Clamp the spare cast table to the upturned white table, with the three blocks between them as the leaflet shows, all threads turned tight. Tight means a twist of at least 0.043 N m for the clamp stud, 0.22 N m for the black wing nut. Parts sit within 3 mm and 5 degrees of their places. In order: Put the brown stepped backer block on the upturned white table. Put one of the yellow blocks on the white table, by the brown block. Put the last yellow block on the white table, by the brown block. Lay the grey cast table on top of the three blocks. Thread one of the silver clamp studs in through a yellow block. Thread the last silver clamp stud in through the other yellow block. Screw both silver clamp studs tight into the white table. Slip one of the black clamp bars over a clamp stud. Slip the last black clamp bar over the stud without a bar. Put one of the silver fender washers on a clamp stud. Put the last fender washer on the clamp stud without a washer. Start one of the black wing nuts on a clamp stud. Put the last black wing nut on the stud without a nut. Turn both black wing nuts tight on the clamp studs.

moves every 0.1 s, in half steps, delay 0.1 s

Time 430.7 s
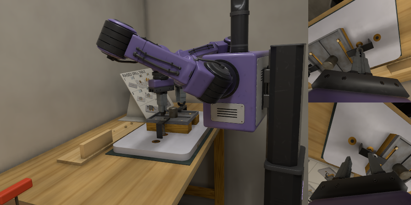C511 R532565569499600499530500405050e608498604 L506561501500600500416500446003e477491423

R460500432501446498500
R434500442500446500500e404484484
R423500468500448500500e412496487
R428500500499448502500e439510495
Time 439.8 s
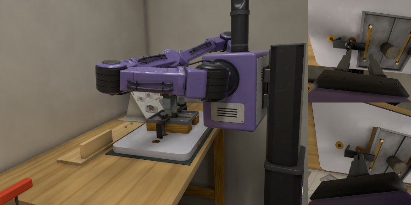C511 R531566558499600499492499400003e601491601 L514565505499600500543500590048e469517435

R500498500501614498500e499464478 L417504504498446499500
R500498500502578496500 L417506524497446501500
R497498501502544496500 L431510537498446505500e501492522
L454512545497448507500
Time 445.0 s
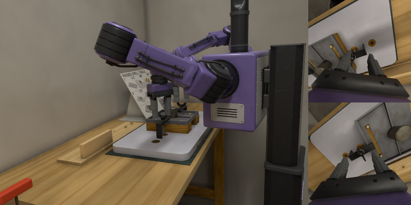C511 R532560560499600499431499427070e605484597 L505564493500600501416501445050e478493414

R533428569e565518507 L508508550e490494561
R523452552501500498500e542514504 L507514543
R513474530 L503516528
L501514512
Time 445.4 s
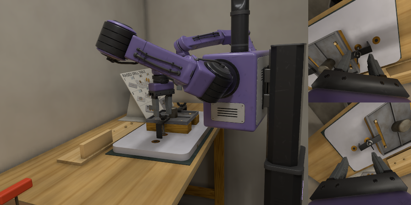C511 R537548570499600499431498427070e616487598 L506564499500600500416499446050e477492422

hold
hold
hold
hold
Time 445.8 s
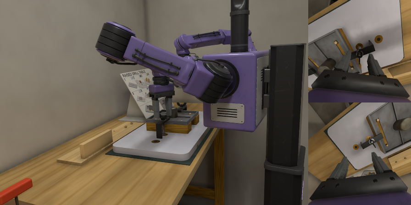C511 R537547572500600500431499427070e617487598 L506566500499600500416499446050e476492424

R500500500 L500502500500500500460
L500502500500500500460
L500500500500500500460
L500500500500500500488
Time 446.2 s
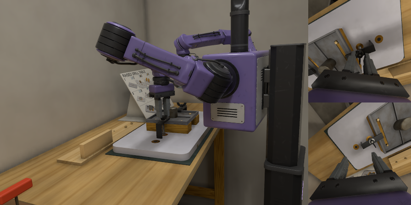C511 R537547572500600500431500427070e617487598 L506566500499600500416499446012e476492425

hold
hold
L502500501500520500500
L502500501500554500500
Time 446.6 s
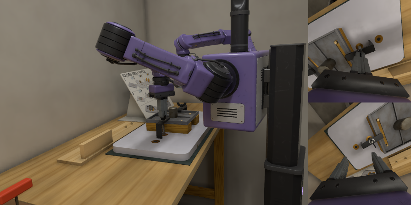C511 R537547572500600500431500427070e617487598 L506566500499600500416499446003e476492424

L502500501498586499500e483534499
L502500501499608497500
L502500501499618497500
L502500501499622497500e481546498
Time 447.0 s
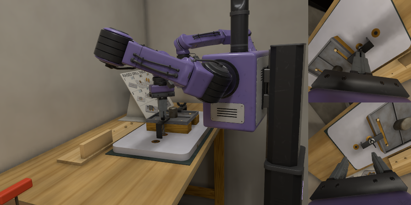C511 R537547572500600500431500427070e617487598 L506566500499600500401499484003e474496424

L500500500500624500500
L500500500500624500500e485546500
L500500500500624500500
L500500500500624500500e488546503
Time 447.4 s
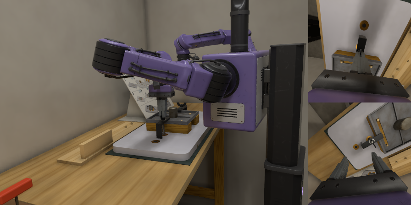C511 R537547572500600500431500427070e617487598 L506566500500600500411500546003e472502424

L500500500500604500500
L500500500500570500500
hold
hold
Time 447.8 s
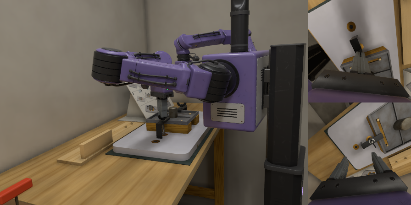C511 R537547572500600500431500427070e617487598 L506566500500600500446500584003e470508425

hold
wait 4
R497500501
hold
hold
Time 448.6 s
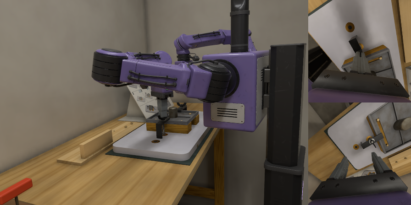C511 R537547572500600500431500427070e617487598 L506566500500600500448500586003e470509425

hold
hold
L500500500500540500500
L500500500500578500500e494530504
L500500500500612500500
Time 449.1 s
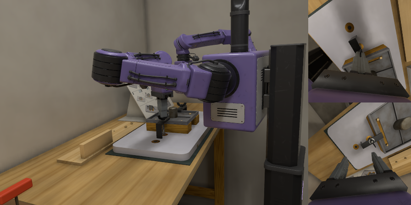C511 R537547572500600500431500427070e617487598 L506566500500600500455500589003e470509425

L500500500500626500500
L500500500500632500500e493546506
L500500500500634500500
L500500500500634500500e495550506
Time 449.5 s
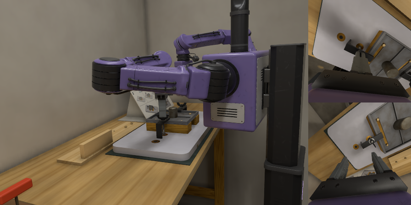C511 R537547572500600500431500427070e617487598 L506566500500600499517501599003e469514425

L500500500500634500500
L500500500500634500500e496552509
L502500501500634500500
L501498503501634498500e500554511
